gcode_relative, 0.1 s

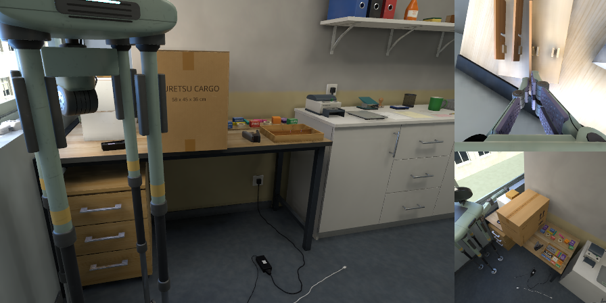R 985 -128 794, 25 -16 -96, -97 -7 -24, 3. Base. Camera -916 173 1194, 76 -56 -33, -59 -81 2

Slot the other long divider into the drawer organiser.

G91 G1 X-3.4 Y-0.7 Z0.0 A-0.1 B1.1 C1.9 S0.0
